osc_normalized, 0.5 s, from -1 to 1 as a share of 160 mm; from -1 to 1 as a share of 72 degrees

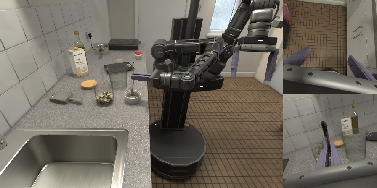R 338 -353 155, -33 -94 -8, -94 33 0, 8. L 518 101 244, 41 -7 -91, -17 -99 0, 110. Camera 1066 -309 506, -85 -1 -53, -1 100 0

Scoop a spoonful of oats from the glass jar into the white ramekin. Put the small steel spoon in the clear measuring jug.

[0.002, 0.006, -0.004, 0.000, 0.000, 0.000, 1.00, 0.001, 0.000, 0.000, 0.000, 0.000, 0.000, -1.00]
